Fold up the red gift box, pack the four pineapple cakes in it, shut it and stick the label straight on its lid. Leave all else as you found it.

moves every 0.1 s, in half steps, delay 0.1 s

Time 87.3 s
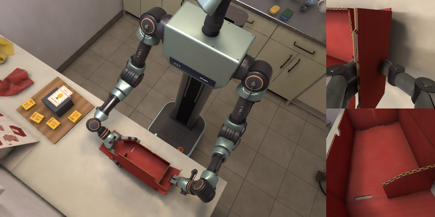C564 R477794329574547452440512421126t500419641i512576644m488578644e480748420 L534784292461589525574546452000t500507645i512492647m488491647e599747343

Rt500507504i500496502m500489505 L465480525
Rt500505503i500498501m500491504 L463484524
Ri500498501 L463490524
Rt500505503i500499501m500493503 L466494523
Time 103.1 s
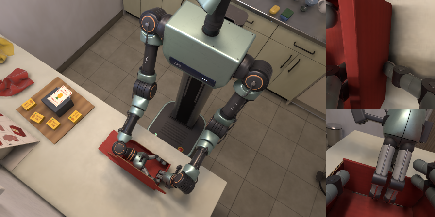C564 R517786304586527457464474410084t500448646i512550646m488549647e497742398 L521801299467592522576540448004t500510642i512489644m488489644e585748352

R504524501 L500522500
R503528503502500501500t500499499m500501500 L499526502t500485492i500512495m500512495
R499532502 L499530504502500501500
R498534499 L497532503
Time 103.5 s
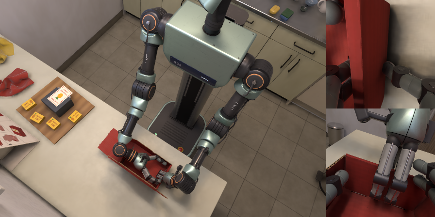C564 R519788305587526459466470411087t500448645i512550646m488553646e495739395 L522802298466592522575540448003t500509641i512488644m488488644e585748351

R496538499m500497501 L494534505t500488495i500514495
Rt500501500 L494534506
R498534499m500496501 L494536506504500499500t500491497
Rm500496502 L494536506
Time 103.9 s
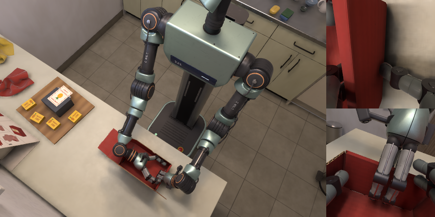C564 R518789305587525457466467412087t500448645i512550646m488553645e493738393 L522803298465591521575541448002t500505637i512486645m488486645e585748351

Rt500500501m500495502
Rm500494502
Rm500494502
Rm500493502 L496506493500500500500
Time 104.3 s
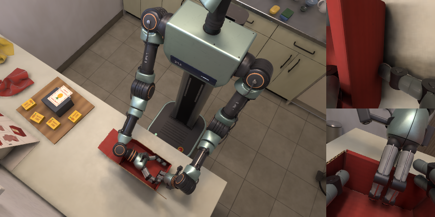C564 R518789305587525457466466412087t500448646i512550646m488554646e493739394 L522804298465591522575541448001t500504636i512486645m488486645e585748350

Rm500492502
hold
Rm500491502 L495508496502500499500
hold
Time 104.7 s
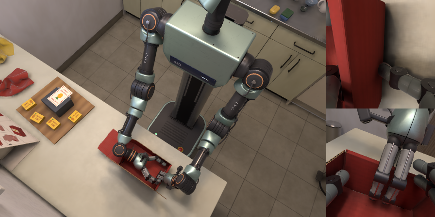C564 R518789304587525457466466412086t500448646i512550646m488553646e493739394 L522803298465591522575541448002t500504637i512485646m488486646e586748350

Rt500500499m500490502 L498504493500500500500
hold
Rm500490502
hold
Rm500489501 L499504496
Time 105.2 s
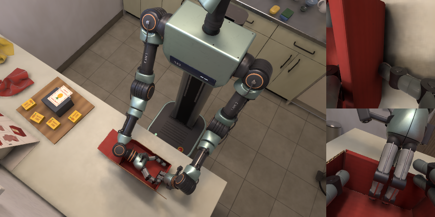C564 R518789304587525457466466412085t500449645i512550646m488552647e493739394 L522803298465591521575541448002t500504638i512485646m488485646e586748350

Rt500499500
Rm500489501
hold
R501530504m500488501 Lt500493498i500515494m500514494
R493512508 Lt500497499i500506498m500506498
R480490517 Lt500501500i500499500m500499500
R461476532 L498510501504500501500t500502501i500499500m500499500
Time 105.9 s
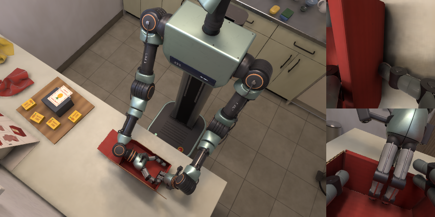C564 R517789304587525457466467412086t500448645i512550646m488552647e494740395 L522803298465591522575541448002t500504638i512485647m488485646e586748351

R445464544m500495500 L496518511507500504500t500504501i500498499m500498499
R430470558m500506499 L500512515510500509500t500505501i500497500m500497500
R421480568m500508499 L502502513509500511500t500516504i500489500m500489500
R414486568m500507499 L502496507507500511500t500523507i500488500m500488500
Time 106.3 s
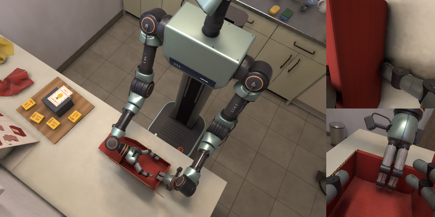C564 R507784312587528459466473410082t500448645i512550646m488543647e492745404 L521804298462589525574546450009t500507638i512481646m488481646e587748350

R415488566 L503492503507500511500t500527508i500489500m500489500
R415490566504502499500m500502500 L506492500508500509500t500529508i500495500m500496501
R416494569510508501500 L509494499508500509500t500529506i500501500m500501500
R419496567520516502500 L509494499t500528505m500502500
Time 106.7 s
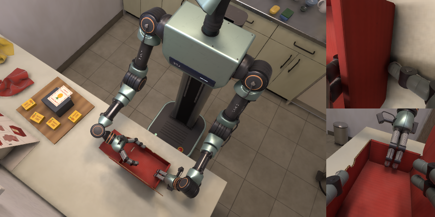C564 R488781327586528458465474410085t500448645i512550646m488550647e482747415 L520802299456584530570554452033t500520642i512469647m488470646e589748349

R418500569530524505500 L509494499503500503500t500527504
R421502568536528505500 L506472500503500503500t500524503
R423502566538528505500 L508442500505500506500
R447500544526520504500 L506420500506500508500
